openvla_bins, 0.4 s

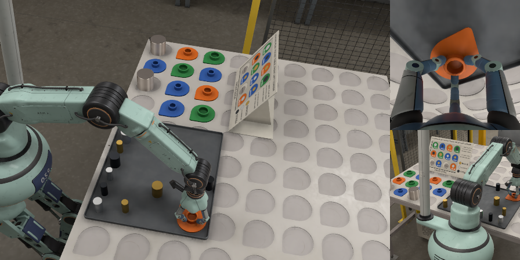R -10 302 1437, -7 67 74, 91 -26 33, 40, tips 0 -28 147, 24 14 146, -24 13 146. Base. Camera 1292, 7 -67 -74

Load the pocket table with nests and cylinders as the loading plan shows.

128 124 125 128 127 127 43 128 131 127 125 126 126 131 126 126 128 128 128
